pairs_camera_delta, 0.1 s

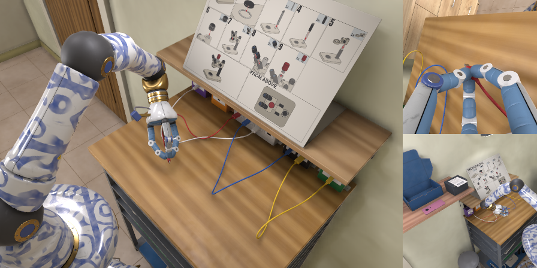R -94 57 906, 19 98 -5, -29 11 95, 0, tips 0 -5 145, 9 4 146, -8 4 146. Camera 1655, 0 -67 -75

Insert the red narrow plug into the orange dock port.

position x=+3 y=-16 z=-9 rotation rx=-4.1 ry=-7.0 rz=-5.1 grip=+2 thumb thumb_x=+0 thumb_y=+10 thumb_z=-6 index index_x=-21 index_y=-7 index_z=-13 middle middle_x=+18 middle_y=-8 middle_z=-12
